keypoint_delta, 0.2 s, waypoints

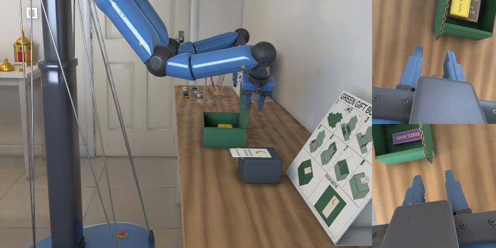R 228 324 1418, 0 82 58, 100 2 -2, 34. L 238 324 1832, -3 82 -57, -100 -2 2, 34. Base. Camera 1304, 1 27 96, 100 -2 0

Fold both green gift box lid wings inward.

R500499500 L500499500 B500499500
